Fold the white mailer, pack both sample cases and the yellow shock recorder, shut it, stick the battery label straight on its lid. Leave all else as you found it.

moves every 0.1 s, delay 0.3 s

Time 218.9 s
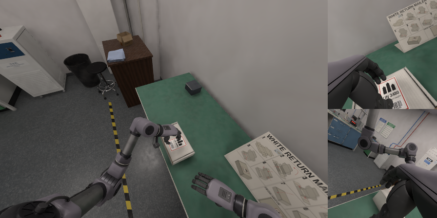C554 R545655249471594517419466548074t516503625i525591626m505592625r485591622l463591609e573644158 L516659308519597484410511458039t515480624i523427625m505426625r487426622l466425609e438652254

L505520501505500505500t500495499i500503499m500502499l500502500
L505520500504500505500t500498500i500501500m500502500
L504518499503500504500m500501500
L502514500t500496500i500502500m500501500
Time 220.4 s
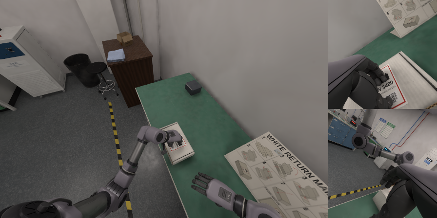C554 R545655249470594518419466548074t516503625i525591626m505592625r485591622l463591609e573644158 L519676309507600494409504460034t515479624i523429625m505429625r487428622l467428609e446654245

L498495499
L497484499t500499500i500499500m500500501l500499500
L495475502t500510502i501490502m500492502r499492502l498492500
L493472504t500527503i502478503m500476503r498479503l496480498
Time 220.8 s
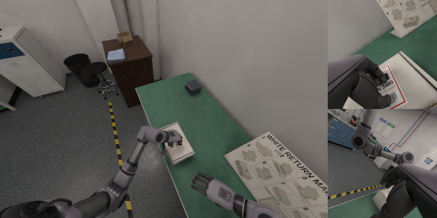C554 R545655249471594518419466548074t516503625i525591626m505592625r485591622l463591609e573644158 L519676309507600494409504460027t515473623i522432625m505429624r487428622l467428609e446654244

L489472505t500534501i503469501m500470501r498475501l494474495
L486471506t500527498i503472497r498475498l495479494
L484472507t500517496m500485497r498484497
L483472507t500509498m500492498l499496498
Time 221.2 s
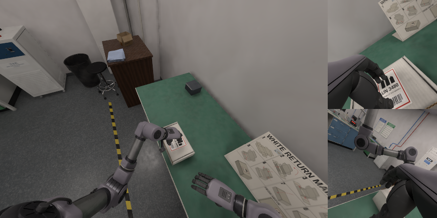C554 R545655249470594518419466548074t516503625i525591626m505592625r485591622l463591609e573644158 L517666309507600494409504460058t515489626i524417628m505415628r486414624l464414609e445653248

L483471507
L484472507
L484472507
L485474507
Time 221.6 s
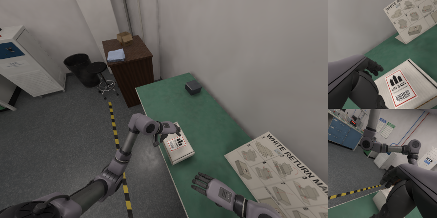C554 R545655249470594518419466548074t516503625i525591626m505592625r485591622l463591609e573644158 L510653312507600494409504460096t515511623i526394624m505394625r484394622l460398603e439651258

L490484504
L496495501
hold
hold
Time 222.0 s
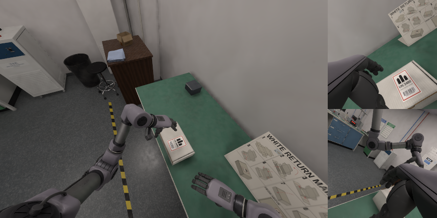C554 R545655249470594518419466548074t516503625i525591626m505592625r485591622l463591609e574644158 L503642315507600494409504460096t515512623i526394624m505394625r484394622l460398603e432646269

hold
hold
hold
hold
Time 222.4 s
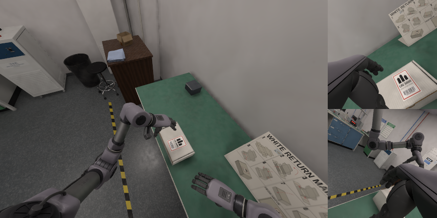C554 R545655249470594518419466548074t516503625i525591626m505592625r485591622l463591609e573644158 L503642315507600494409504460096t515512623i526394624m505394625r484394622l460398603e431645270

hold
hold
hold
hold
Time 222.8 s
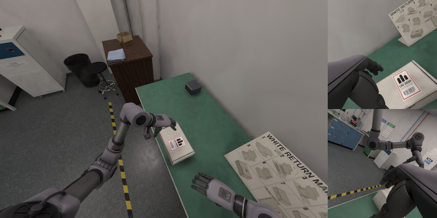C554 R545655249471594518419466548074t516503625i525591626m505592625r485591622l463591609e573644158 L503642315507600494409504460096t515512623i526394624m505394625r484394622l460398603e431645270

hold
hold
hold
hold
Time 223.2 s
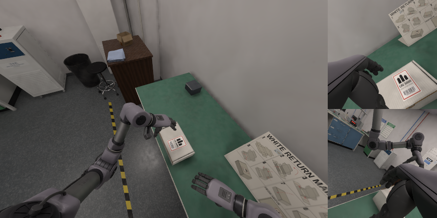C554 R545655249471594518419466548074t516503625i525591626m505592625r485591622l463591609e573644158 L503642315507600494409504460096t515512623i526394624m505394625r484394622l460398603e431645270

done
